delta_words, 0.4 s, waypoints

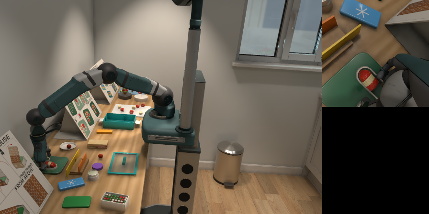R -481 722 1110, -2 80 60, 3 60 -80, 27, tips 17 18 120, 17 75 108, 6 44 75. Base. Camera 1621, 2 36 93, 100 -6 0

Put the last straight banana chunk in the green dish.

R up 20 close 2t499499491i500497499m500500500 B500500500
